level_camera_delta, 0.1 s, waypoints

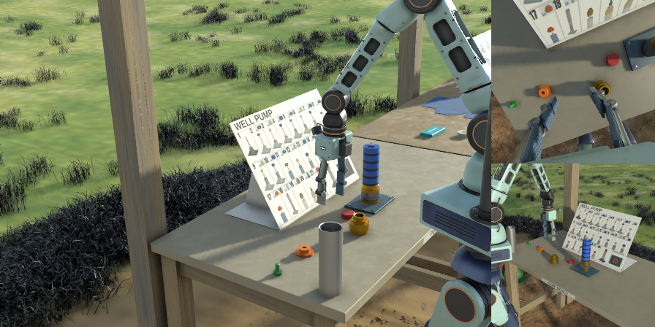R 213 706 1617, -4 100 5, 71 -1 71, 74. Base. Camera 1656, -2 35 94, 100 4 0

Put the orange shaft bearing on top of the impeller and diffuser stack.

R431561439496496497500 B500501500
